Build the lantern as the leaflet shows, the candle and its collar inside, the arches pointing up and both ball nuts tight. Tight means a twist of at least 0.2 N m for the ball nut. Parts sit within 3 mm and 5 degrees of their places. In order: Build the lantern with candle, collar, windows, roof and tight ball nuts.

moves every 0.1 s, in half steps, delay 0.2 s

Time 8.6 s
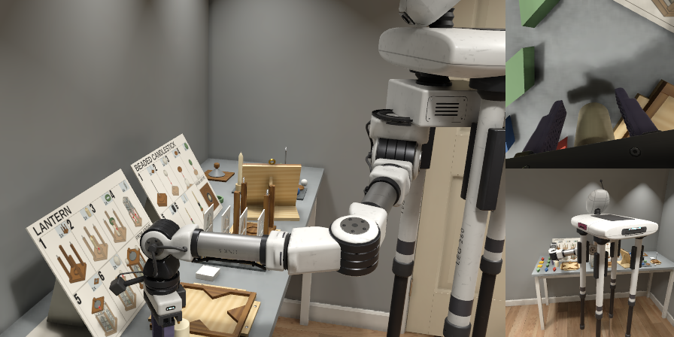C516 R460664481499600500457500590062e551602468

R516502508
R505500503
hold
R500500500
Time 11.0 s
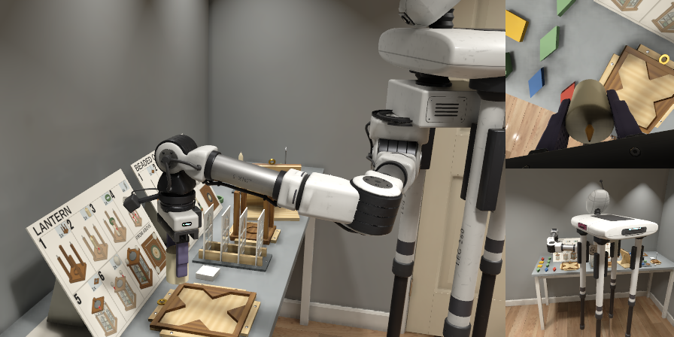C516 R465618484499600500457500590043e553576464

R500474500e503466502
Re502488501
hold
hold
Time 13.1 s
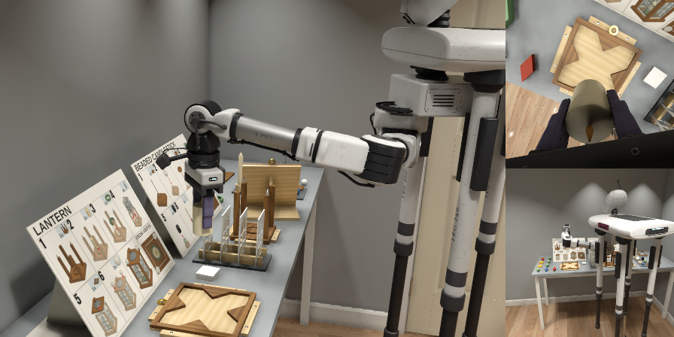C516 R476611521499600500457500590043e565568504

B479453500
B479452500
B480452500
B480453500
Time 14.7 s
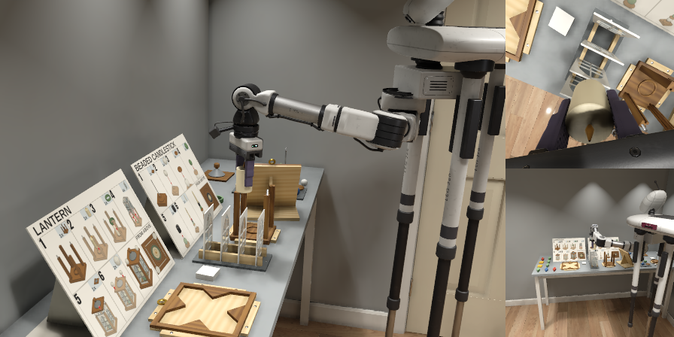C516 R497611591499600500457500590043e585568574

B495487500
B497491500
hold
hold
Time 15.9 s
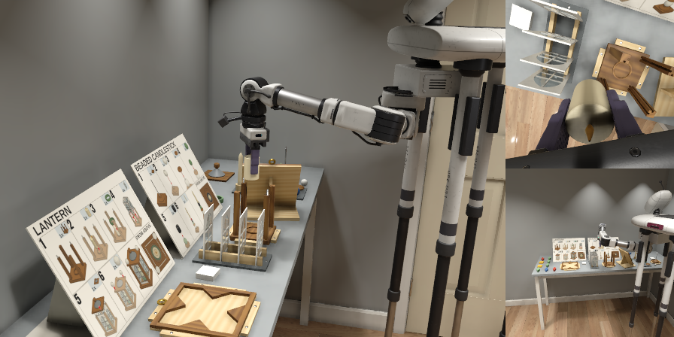C516 R502608617499600499486500599043e584565581

R511532564503528499500
R505548529503510499500
R502546511
R501528503
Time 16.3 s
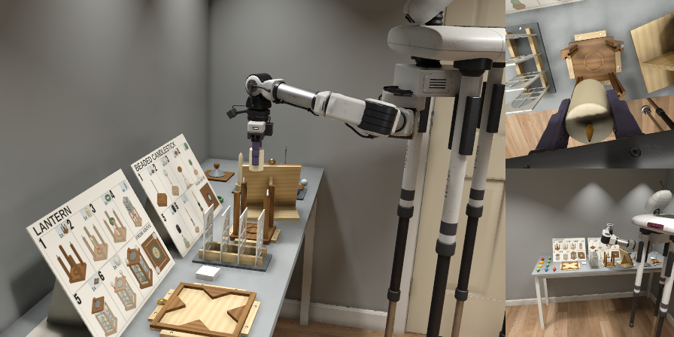C516 R505611634499600500516500599043e580565583

R500510500
hold
hold
R498520499
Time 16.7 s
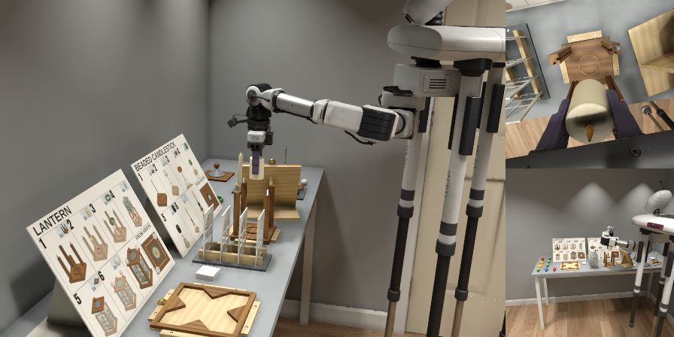C516 R505616634499600501516499599043e580567583

R498544499499502502500
R497566501
R497578501
R497586501
R499590502
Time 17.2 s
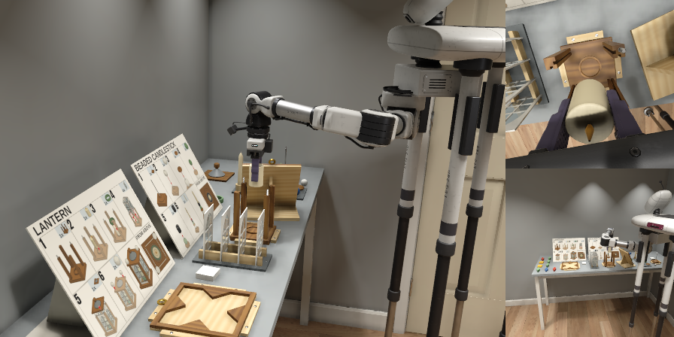C516 R505626634499600500517500599043e580572582

R500592500
R500590500
R500582500
R500568500
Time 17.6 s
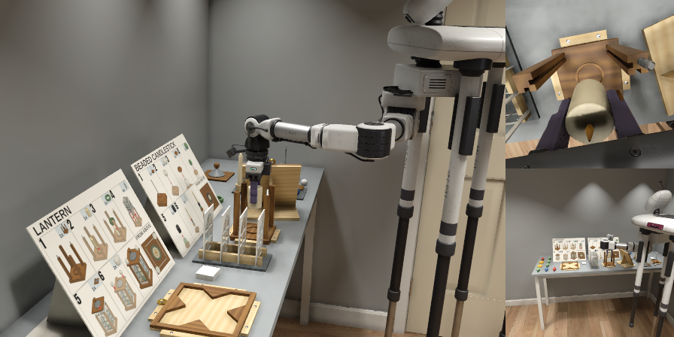C516 R505644634499600500517500599043e579581582

R501548498
R500532500
R500522500
R500518500e503514499
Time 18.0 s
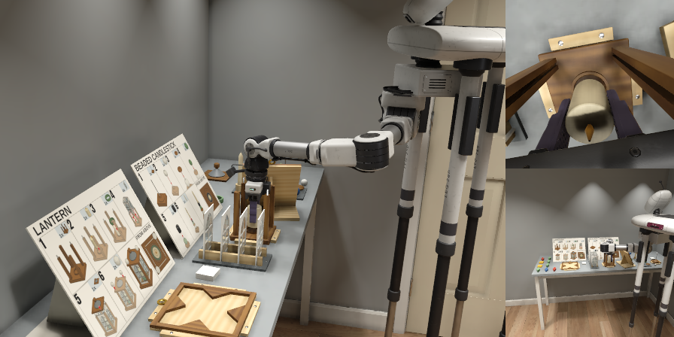C516 R505657634499600500517500599043e579587582

Re503512499
R500504500
hold
hold
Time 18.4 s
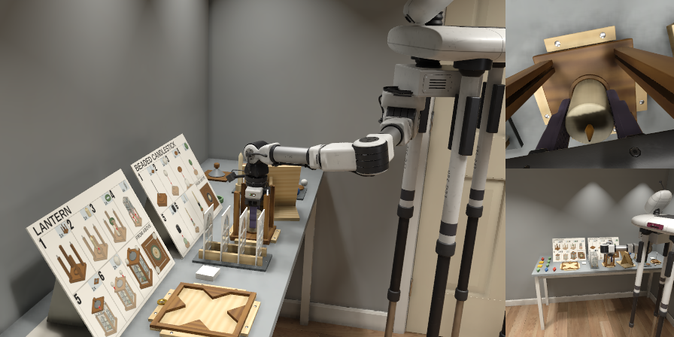C516 R505660634499600500517500599043e579589583

R500500500
hold
hold
hold
R500500500500500500513
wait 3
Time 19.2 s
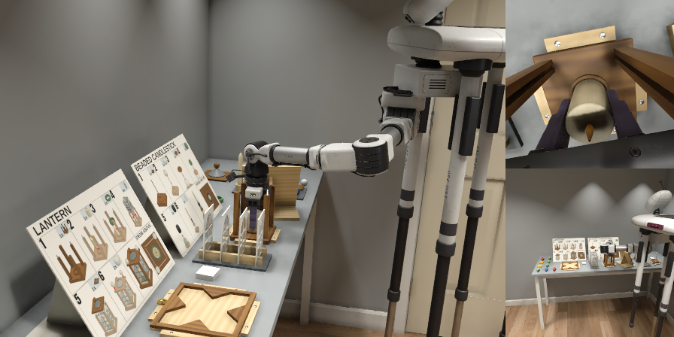C516 R505660634499600500517500599044e579589583

hold
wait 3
R500478500
R500452500
R500416500
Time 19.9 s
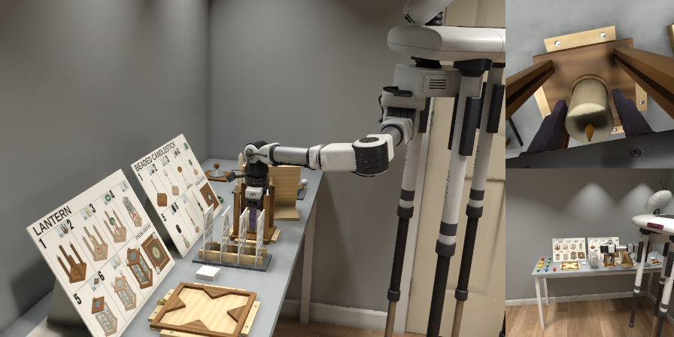C516 R505659634499600500517500599056e579588582

R500394500
R500376500
R499372502500500500519
R501380510499502504500
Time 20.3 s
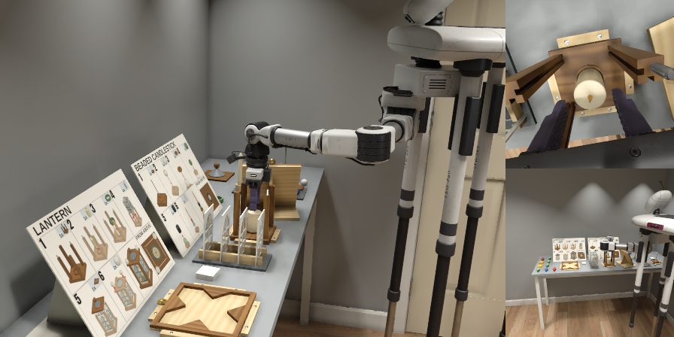C516 R505638634499600500517500599056e580577582

R500396522497504512500
R499422549495508530500e509468501
R494446579492516549500e511482498
R481472602489524564500e499496502
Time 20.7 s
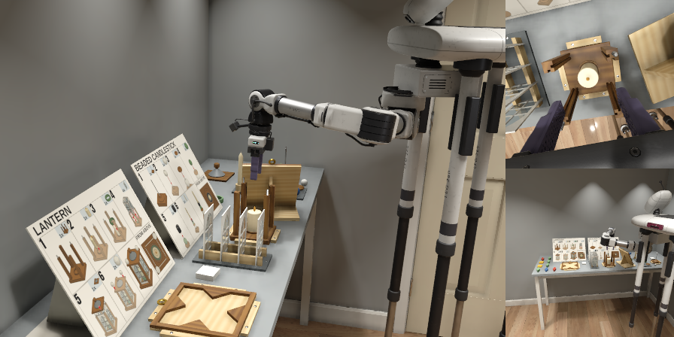C516 R505617639488599498520504598075e581566582

R471488615490532570500
R463502626491542558500
R458512630489548543500
R452524629486552525500
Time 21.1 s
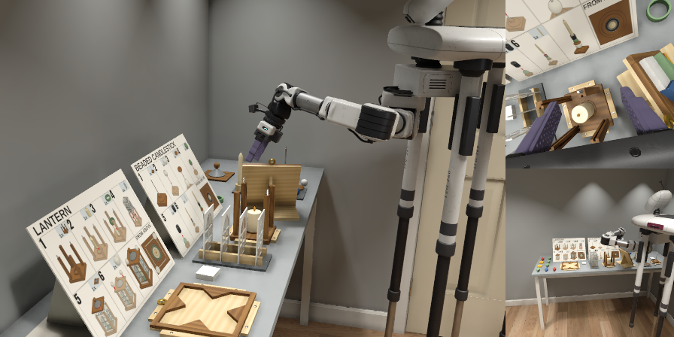C516 R500613661446584499534523591075e578567584

R447534623482554512500
R438542614480552506500
R433550607476552504500
R431562596474550488500
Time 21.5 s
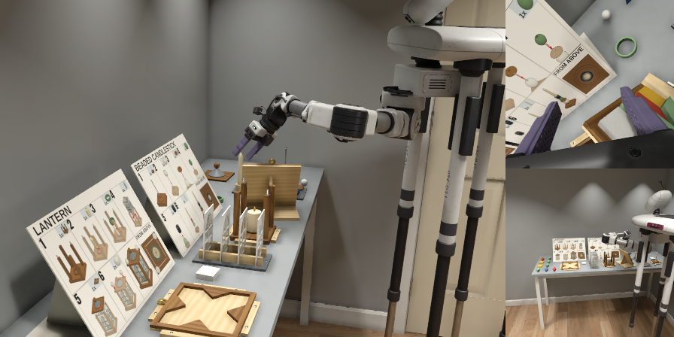C516 R489619687438578511561538570075e560568596

R432574582472546470500
R440580563471538450500
R451584547471532438500
R464590534475526436500
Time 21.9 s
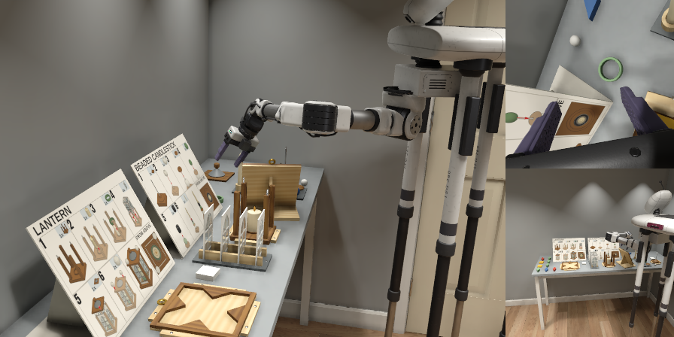C516 R476633704458590512585535539075e543569617

R473594523480520442500
R485580512487512461500
R495558504493506481500
R499530497497502493500
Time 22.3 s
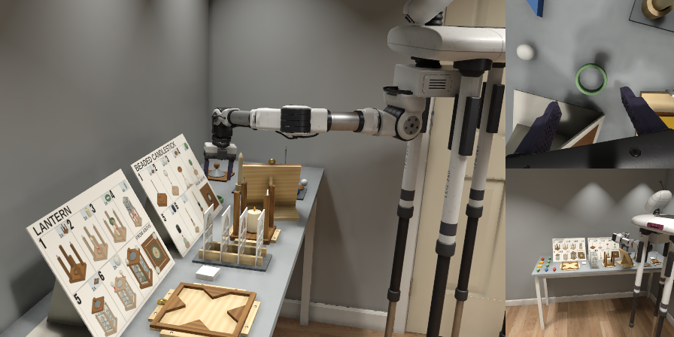C516 R470651710497600502597502523075e532579641

hold
hold
R500500500
R500502500
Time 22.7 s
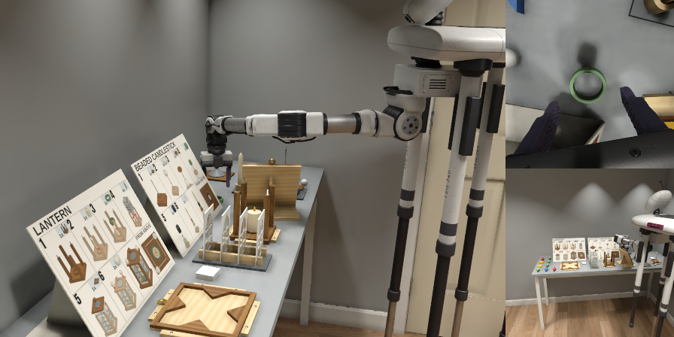C516 R470655709500600501598499522075e532582644

R497516501499498502500
R497532501
R497548501
R498554499
R500548500
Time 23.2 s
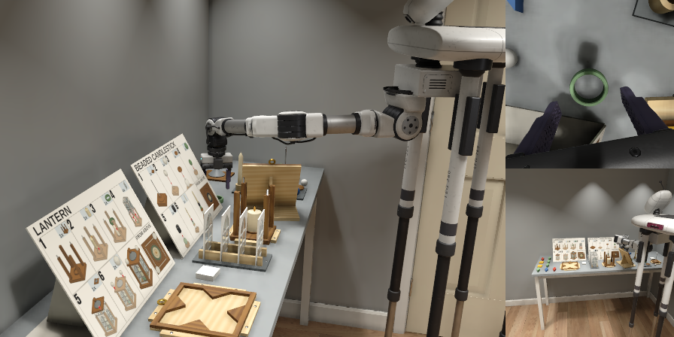C516 R470659709500600500597500523075e532584645

R500538500
R500520500499500502500
R500508500
hold
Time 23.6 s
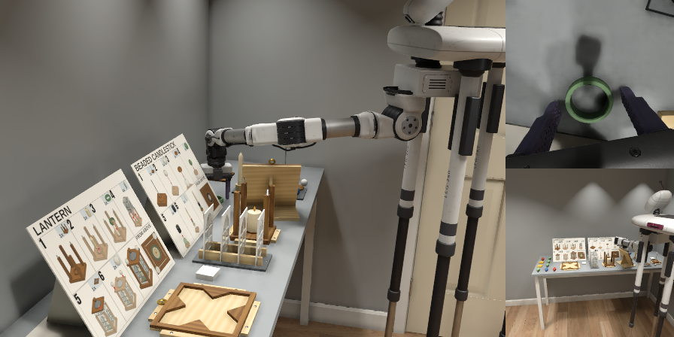C516 R470668709500600500597500523075e532588646

hold
R500500500500500500477
hold
hold
hold
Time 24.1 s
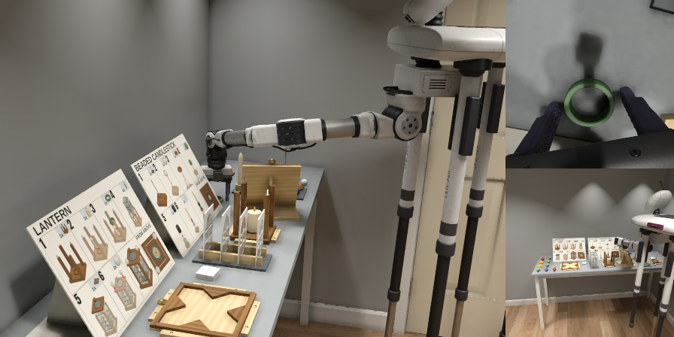C516 R470668709499600500597501523067e532588646

hold
hold
R500500500500500500493
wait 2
R500476500
R500448500500500500504
R501416498500496500500
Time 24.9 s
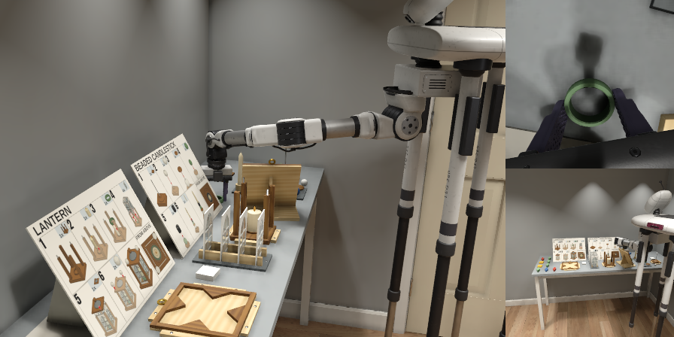C516 R470667709499600500597501523056e532588646

R508398495500492500500
R520382491501484498500
R533378483501476498500
R546380470500466500500
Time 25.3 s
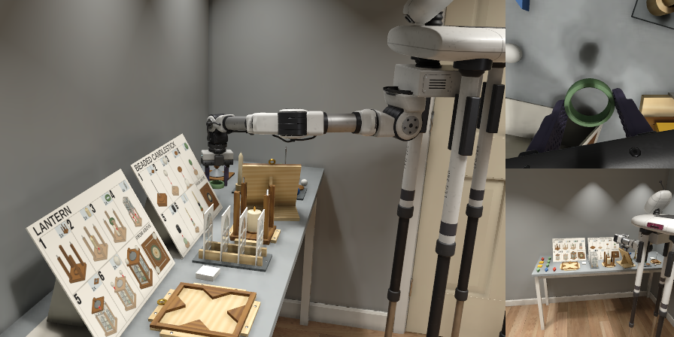C516 R472647708499600500596501528056e532577641

R557388456498458499500e531436434
R568402439499452497500e540446421
R572418425501448498500e550450411
R573436409501444498500e561452406
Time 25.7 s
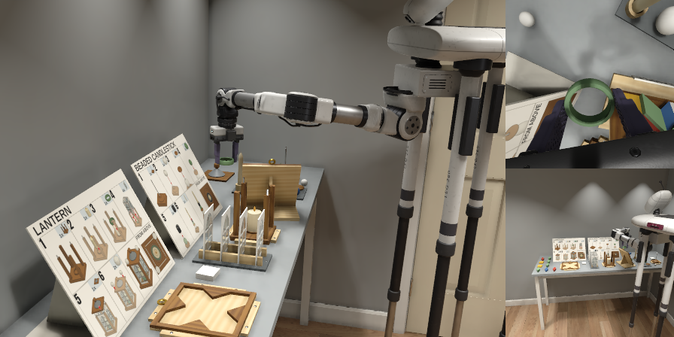C516 R483624700499600499585501553056e538564628

R573450399499440497500e575454403
R567464389499440497500e581464405
R560474382501444498500
R549484372501448498500
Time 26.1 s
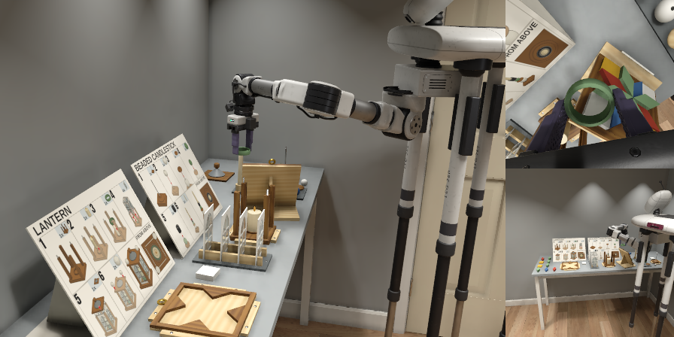C516 R497613680499600499557501582056e553555608

R540492369499452497500
R529500366499458497500
R517506371500466500500
R503516385500478500500
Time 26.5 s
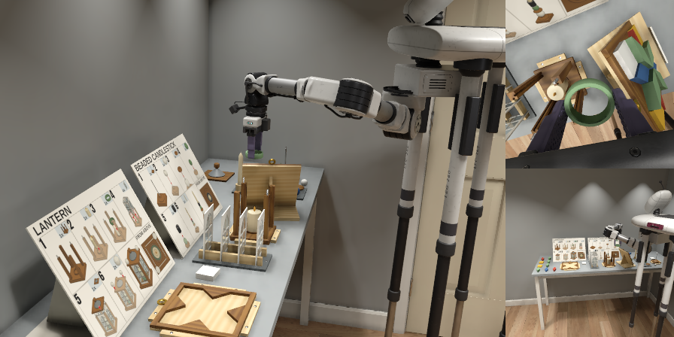C516 R505611654500600500527500596056e571552592

R494530410498486499500
R493556445
R495578475
R497590493
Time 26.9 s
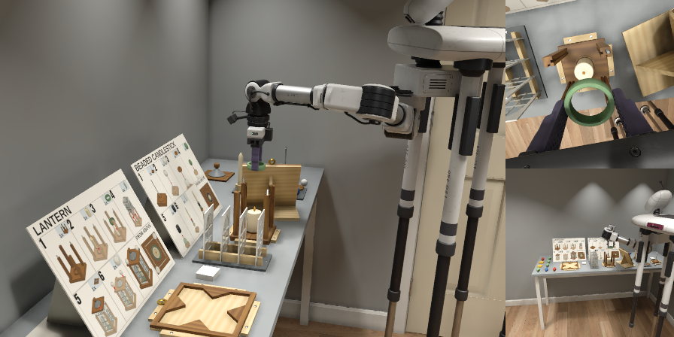C516 R505617636500600499515501599056e580555586

R500590500
R502576501
R500556500
R500530500
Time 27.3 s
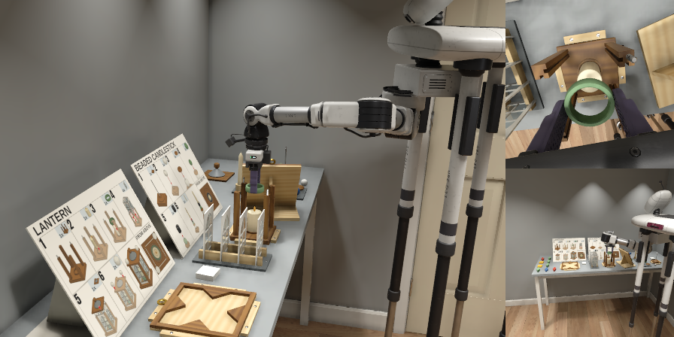C516 R505635635501600499515501599056e579564584

hold
hold
hold
R499518497
R499536497
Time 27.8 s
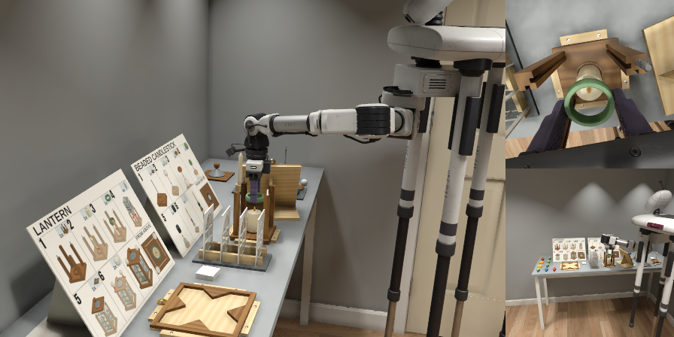C516 R505639635500600499515501599056e578565584

R499544497
R500538500
R500534500
R502530501
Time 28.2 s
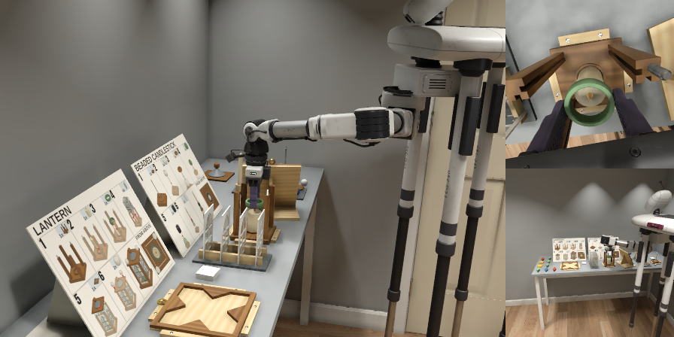C516 R505645634500600499515501599056e578569584

R500540500
R500550500
R500554500
R500548500
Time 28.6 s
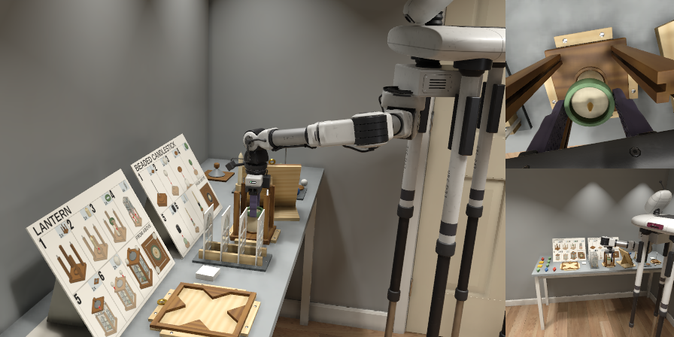C516 R505653634500600499515501599056e576573584

R500536500
R500524500
R500512500
hold
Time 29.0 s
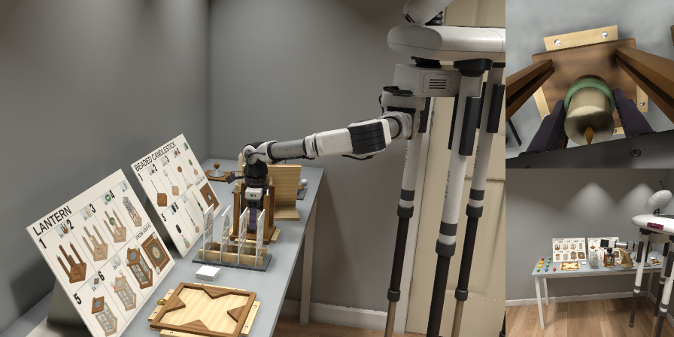C516 R505662634500600499515501599056e575577584

hold
R500500500500500500514
hold
hold
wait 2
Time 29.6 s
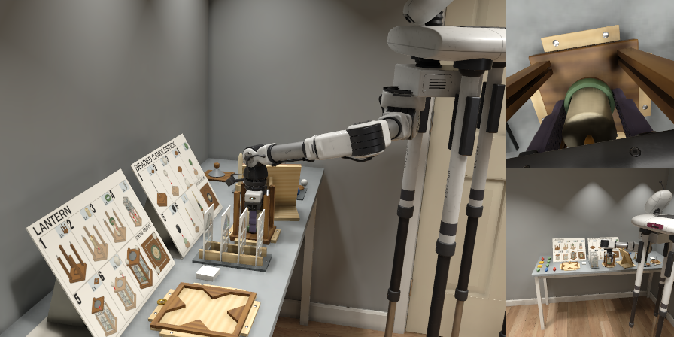C516 R505663634500600499515501599056e575578584

hold
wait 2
R500476500
R500450500
R500416500e516462494
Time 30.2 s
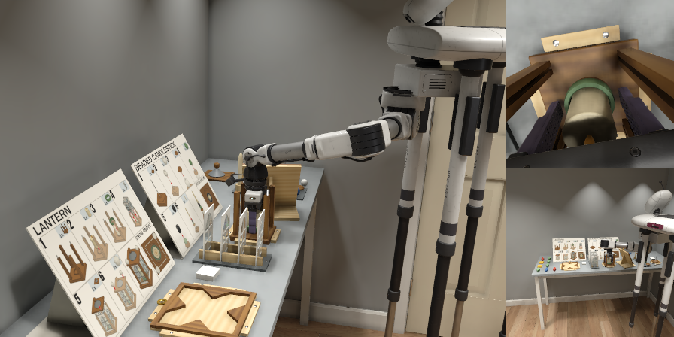C516 R505663634500600499515501599070e575577584

R500394500
R500378500
R498372499500500500460
R498382496501498503500
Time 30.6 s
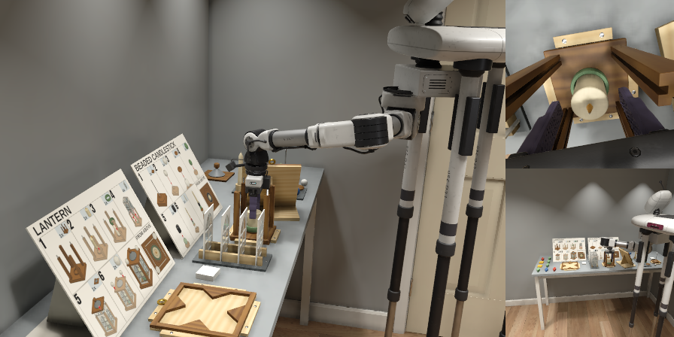C516 R505645634500600499515501599070e578567584

R491398492501494506500
R474428478498482518500
R456456462497470534500
R446480451497454546500
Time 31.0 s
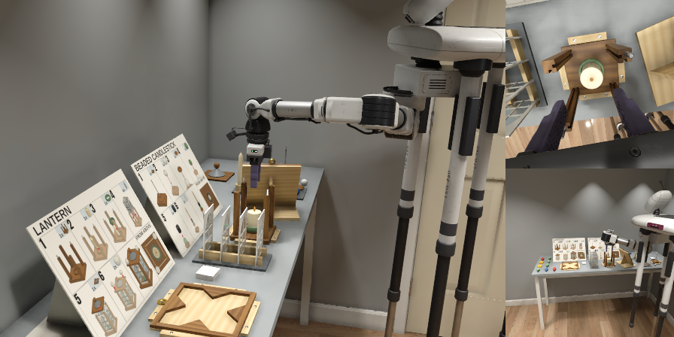C516 R503622633496600499512501599044e582557584

R444490447498442551500
R446496448500434548500e526502489
R447500446503428543500e509508494
R450504444506422535500
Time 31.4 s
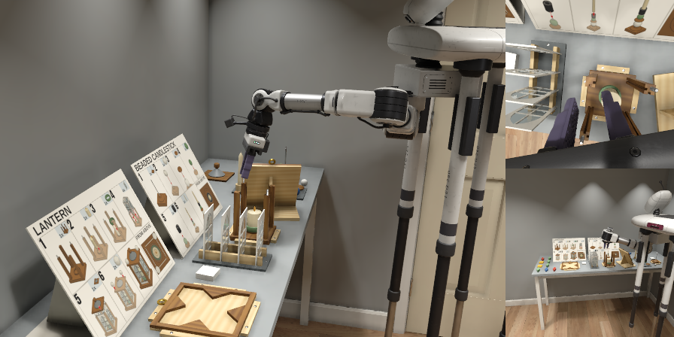C516 R493617623467594491477502597030e590555582

R452506442503420528500
R455506440497418519500
R457510438489418510500
R459516438478426500500
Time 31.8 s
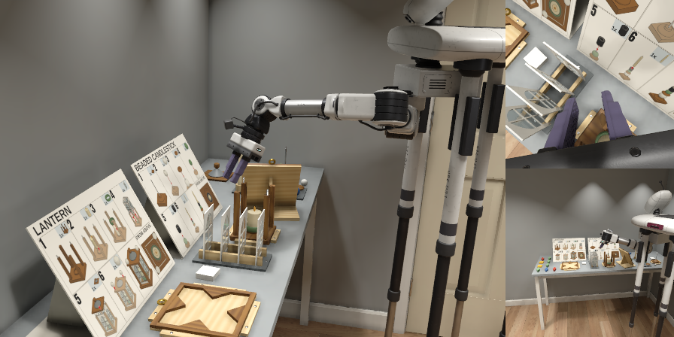C516 R482618612457586472431489572030e584556584

R463520440469436492500
R474526455472456491500
R484530473482474495500
R494522487
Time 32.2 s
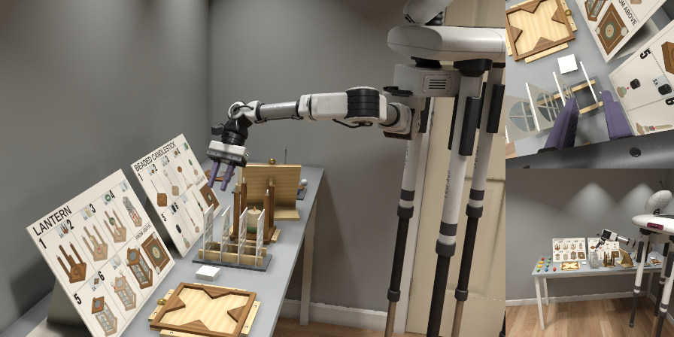C516 R474621600478579442405497531030e565558595

R498508496497498498500
R500500500498500499500
hold
hold
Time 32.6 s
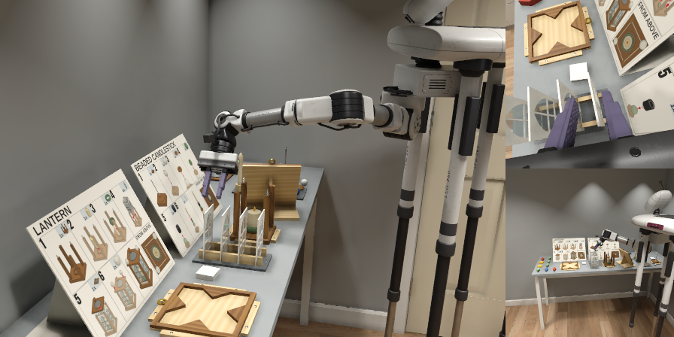C516 R473625597484576437403500525030e562559596

R497516493
R495532485500498500500
R493548478
R493552474501498498500
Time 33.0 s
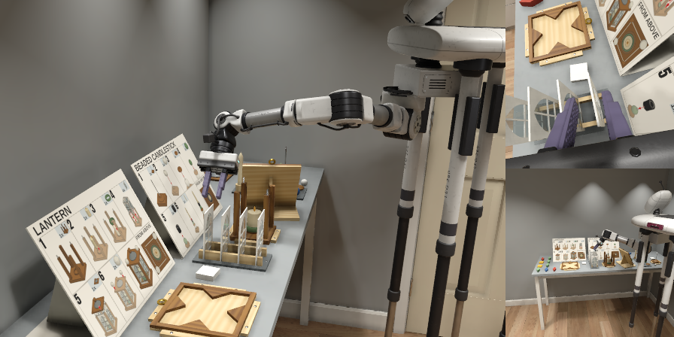C516 R473627597484576437403500524030e562561596

R495544475
R497532479
R497516486
R499506494
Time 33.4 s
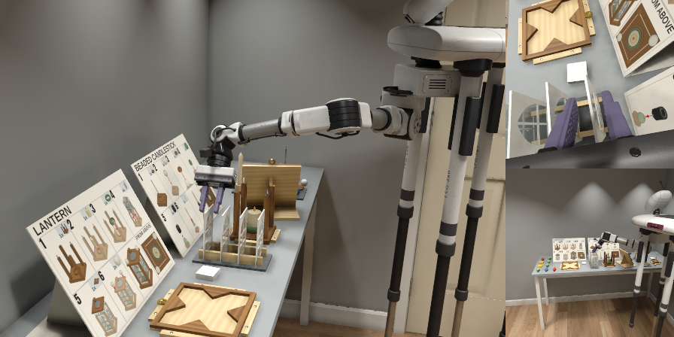C516 R471636592485576437403500523030e561566596

hold
hold
R497498505502498501485
R493498507501498503470
hold
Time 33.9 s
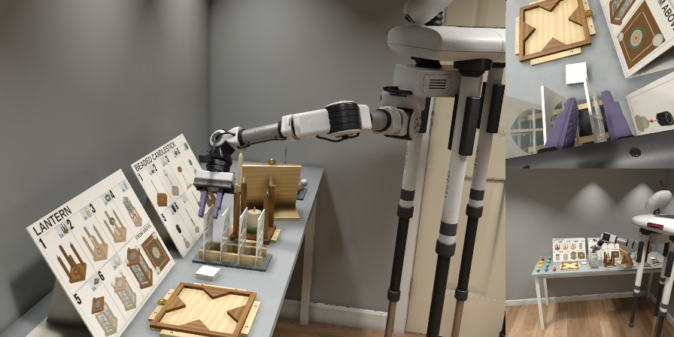C516 R471637591485576437403500523030e561567596

hold
hold
hold
hold
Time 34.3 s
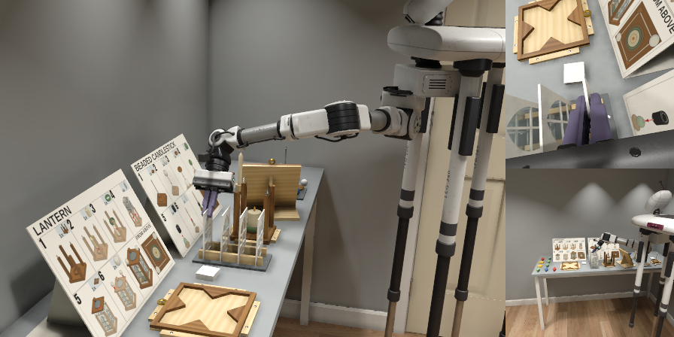C516 R470637591485576437402499522002e560567596

R500476500
R500452500
R500426500500504500500
R501412503500514500500
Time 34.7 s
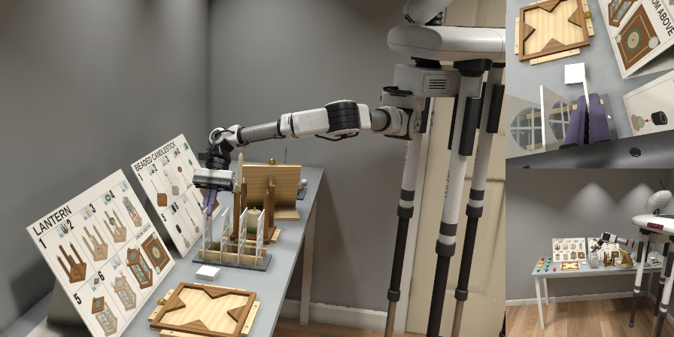C516 R470633591485576437403499522002e561565596

R507400512500538500500
R514396519501562498500
R523408527501576498500e604468443
R527422532500582500500e610492440
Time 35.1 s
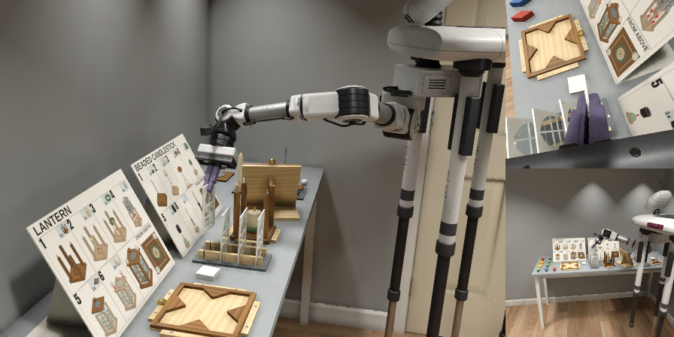C516 R471613594470576442411500545002e571553592

R531438537500586500500
R536444540500586500500
R543448544500586500500
R549452549500586500500
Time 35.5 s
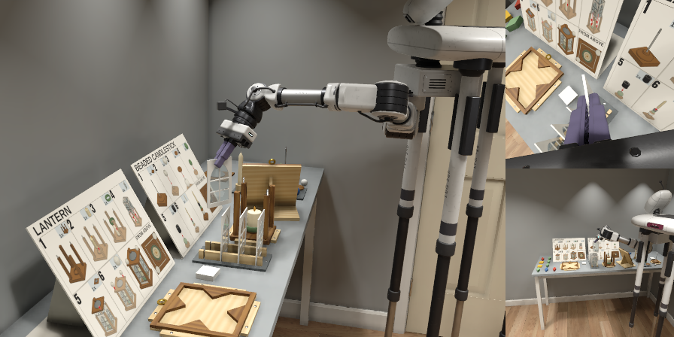C516 R478599601444576468451500587002e593551581

R558454554500584500500
R567458558502578501500
R562478555503558499500
R551502547503536499500
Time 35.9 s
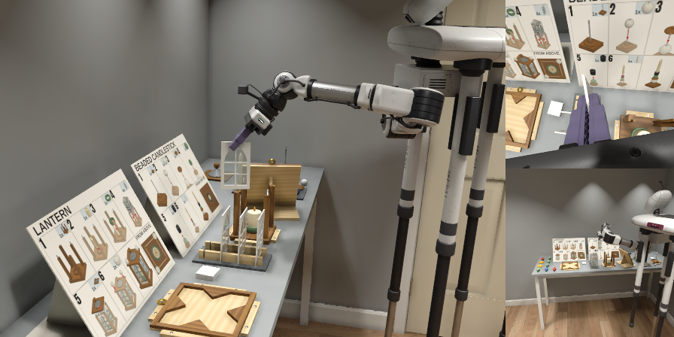C516 R490590611435576503506501600002e612556576

R530526534501518498500
R514536519
R504526505
R501512503
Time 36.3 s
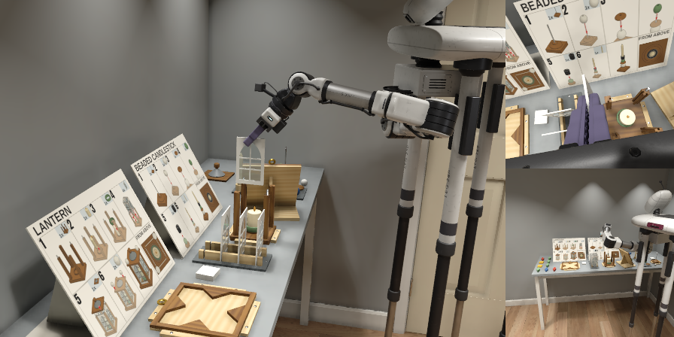C516 R497593618437576514523501597002e617562574

R500502500
hold
R500500500
R503508514
R507516526
